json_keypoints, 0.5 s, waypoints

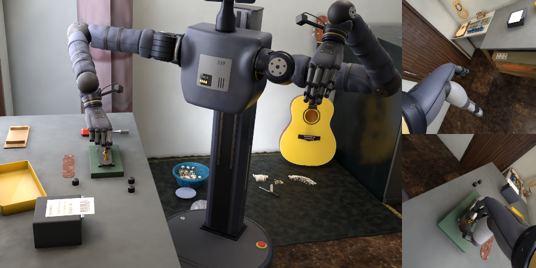R 434 -238 35, 0 -1 -100, 55 83 -1, 7, tips 17 31 106, 18 63 108, 6 43 72, -10 40 62, -22 40 56. L 374 410 346, 0 0 -100, -100 0 0, 96, tips 15 12 123, 21 -106 124, 4 -106 125, -13 -107 122, -28 -104 102. Camera 1607 669 740, -83 -39 -40, -45 89 6
{"right": {"points": [434.6, -237.1, 155.1, 426.7, -248.8, 35.2, 441.4, -226.6, 35.0], "thumb": [17.1, 31.3, 106.4], "index": [17.8, 62.8, 108.1], "middle": [6.5, 43.2, 71.8], "ring": [-9.9, 39.6, 61.8], "little": [-21.6, 39.8, 56.4]}, "left": {"points": [374.1, 410.4, 465.6, 316.1, 410.3, 345.6, 432.1, 410.3, 345.6], "thumb": [15.0, 12.0, 123.1], "index": [21.1, -105.7, 124.2], "middle": [4.0, -106.2, 125.3], "ring": [-12.6, -106.9, 121.5], "little": [-28.2, -104.4, 102.2]}}

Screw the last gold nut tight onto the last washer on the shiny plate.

{"right": {"points": [433.4, -236.9, 156.0, 429.1, -248.9, 35.9, 437.5, -224.1, 36.0], "thumb": [17.1, 30.6, 106.7], "index": [17.8, 61.7, 108.1], "middle": [6.5, 43.3, 73.7], "ring": [-9.9, 39.5, 64.8], "little": [-21.4, 39.4, 59.3]}, "left": {"points": [374.2, 410.4, 465.7, 316.1, 410.4, 345.7, 432.1, 410.3, 345.7]}}
